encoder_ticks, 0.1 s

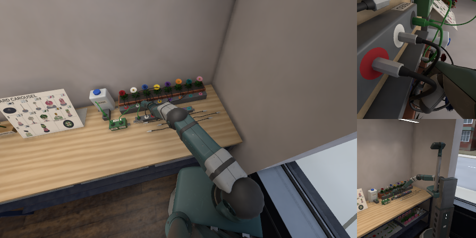R joints -44 85 53 -25 -66, 656 545 68, 84 5 -54, -2 100 6, 1, tips 15 35 105, 18 58 108, 6 45 65. Torso joints 775. Base. Head 10 57. Camera 8 185 893, 53 9 -84, 17 -99 0
1546,3020,2652,1761,1300,1,15,35,105,18,58,108,6,45,65,775,0,0,2048,2160,2699

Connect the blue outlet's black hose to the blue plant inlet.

1546,3022,2651,1761,1298,11,18,27,108,17,66,108,6,44,70,775,0,0,2048,2160,2699
